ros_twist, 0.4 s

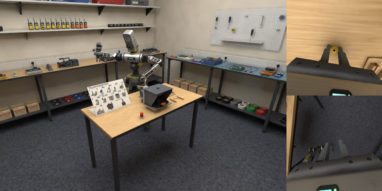R 307 -398 368, 26 1 -97, 0 -100 0, 30. L 418 258 15, 0 0 -100, -76 65 0, 25. Base. Camera 2333 953 874, -87 -31 -39, -33 94 -1

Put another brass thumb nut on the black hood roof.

right_twist: {linear: {x: 0.092, y: 0.188, z: -0.113}, angular: {x: 0.15, y: -0.05, z: 0.46}}
right_gripper: {position: 0.044}
left_twist: {linear: {x: -0.014, y: -0.032, z: 0.196}, angular: {x: 0.00, y: 0.00, z: 0.00}}
left_gripper: {position: 0.000}
cmd_vel: {linear: {x: 0.000, y: 0.000}, angular: {z: 0.000}}
